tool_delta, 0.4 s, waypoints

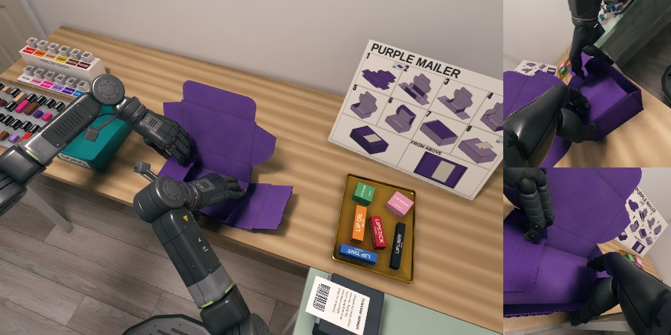R -84 698 376, 7 100 7, 71 -10 70, 96, tips 11 -11 123, 21 102 126, 4 107 126, -13 107 121, -27 101 104. L -199 675 493, 16 99 3, -90 13 42, 29, tips 15 -30 124, 20 -76 125, 4 -71 125, -12 -69 122, -28 -71 109. Base. Camera 754, 1 83 56, 100 -2 0

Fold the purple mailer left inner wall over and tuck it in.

R501501506499500502492t514508503i500504498m500500500r500500500l499503498 L503501509499501501496t500497500i501502500m500500500r500500500l500500500 B500500500
